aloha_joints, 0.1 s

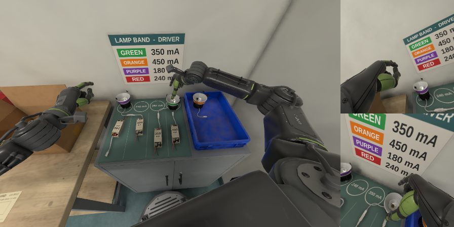R joints 72 53 -69 104 51 -64 73, 583 -209 1055, 17 32 -93, 97 -24 9, 61, tips 15 -5 124, 15 99 125, 6 43 74, -10 40 66, -22 39 60. L joints 62 60 -66 126 7 -50 86, 549 160 1127, 63 -32 -71, -75 0 -66, 0, tips 33 -78 95, 29 -110 122, 5 -40 64, -10 -38 59, -22 -37 54. Torso joints 477. Base. Head -20 48. Camera 98 -26 1444, 63 -22 -75, -34 -94 0
[1.079, 1.051, -1.151, 2.203, 0.128, -0.874, 1.508, 0.00, 0.033, -0.078, 0.095, 0.029, -0.110, 0.122, 0.005, -0.040, 0.064, -0.010, -0.038, 0.059, -0.022, -0.037, 0.054, 1.261, 0.933, -1.198, 1.822, 0.882, -1.112, 1.277, 0.63, 0.015, -0.005, 0.124, 0.015, 0.099, 0.125, 0.006, 0.043, 0.074, -0.010, 0.040, 0.066, -0.022, 0.039, 0.060, 0.477, 0.000, 0.000, 0.000, -0.342, 0.841]

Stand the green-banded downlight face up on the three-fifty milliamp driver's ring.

[1.079, 1.050, -1.151, 2.204, 0.127, -0.877, 1.509, 0.00, 0.033, -0.078, 0.095, 0.028, -0.109, 0.122, 0.005, -0.040, 0.064, -0.010, -0.038, 0.059, -0.022, -0.037, 0.054, 1.272, 0.940, -1.206, 1.831, 0.848, -1.173, 1.441, 0.63, 0.015, -0.004, 0.124, 0.015, 0.099, 0.125, 0.006, 0.043, 0.074, -0.010, 0.040, 0.066, -0.021, 0.039, 0.060, 0.477, 0.000, 0.000, 0.000, -0.342, 0.841]
